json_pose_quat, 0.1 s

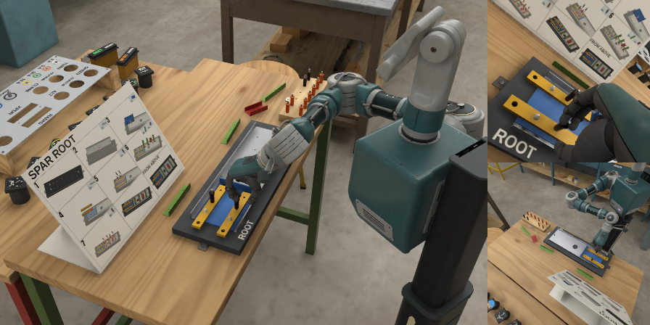R 356 215 86, 0 2 -100, 86 52 1, 21, tips 15 27 124, 24 63 124, 6 64 124, -10 40 66, -21 39 59. Base. Camera -437 768 1013, 63 -44 -64, -58 -82 0
{"arm": {"position": [0.356, 0.215, 0.086], "rotation": [0.003, -0.492, -0.870, -0.007], "gripper": 0.021, "thumb": [0.015, 0.027, 0.124], "index": [0.024, 0.063, 0.124], "middle": [0.006, 0.064, 0.124], "ring": [-0.010, 0.040, 0.066], "little": [-0.021, 0.039, 0.059]}, "base": [0.000, 0.000, 0.000]}

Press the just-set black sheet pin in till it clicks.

{"arm": {"position": [0.356, 0.212, 0.069], "rotation": [0.004, -0.493, -0.870, 0.004], "gripper": 0.025, "thumb": [0.015, 0.028, 0.124], "index": [0.024, 0.068, 0.126], "middle": [0.007, 0.068, 0.126], "ring": [-0.010, 0.041, 0.066]}}
